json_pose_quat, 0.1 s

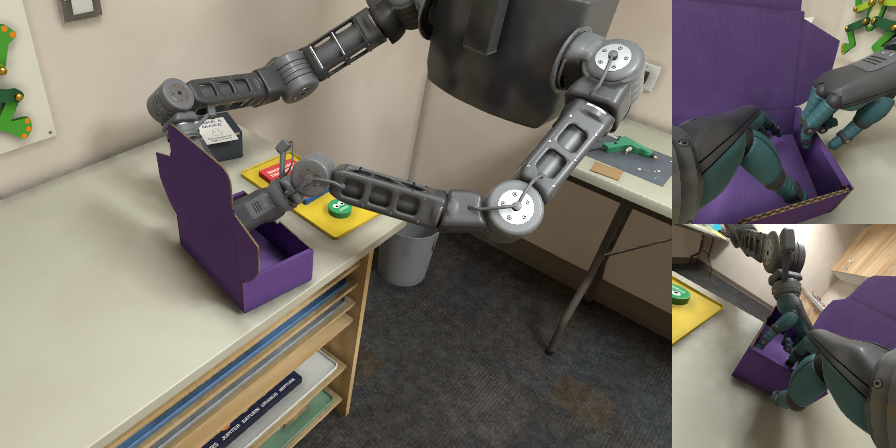R 621 -206 880, 4 22 -98, 13 97 22, 18, tips 15 24 124, 15 72 125, 6 43 84, -10 40 66. L 624 -146 863, 1 -56 -83, -100 1 -2, 62, tips 17 6 125, 15 -100 125, 6 -43 74, -10 -40 66. Base. Camera 1106 614 1577, -57 -55 -61, -73 67 8
{"right": {"position": [0.621, -0.206, 0.880], "rotation": [0.014, 0.069, 0.992, 0.109], "gripper": 0.018, "thumb": [0.015, 0.024, 0.124], "index": [0.015, 0.072, 0.125], "middle": [0.006, 0.043, 0.084], "ring": [-0.010, 0.040, 0.066]}, "left": {"position": [0.624, -0.146, 0.863], "rotation": [0.204, 0.670, -0.681, 0.213], "gripper": 0.062, "thumb": [0.017, 0.006, 0.125], "index": [0.015, -0.100, 0.125], "middle": [0.006, -0.043, 0.074], "ring": [-0.010, -0.040, 0.066]}, "base": [0.000, 0.000, 0.000]}

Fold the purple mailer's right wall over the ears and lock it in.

{"right": {"position": [0.622, -0.208, 0.882], "rotation": [0.013, 0.069, 0.992, 0.108], "gripper": 0.020, "thumb": [0.015, 0.023, 0.124], "middle": [0.006, 0.043, 0.079]}, "left": {"position": [0.624, -0.141, 0.868], "rotation": [0.205, 0.669, -0.681, 0.214], "gripper": 0.063, "thumb": [0.015, 0.006, 0.125]}}
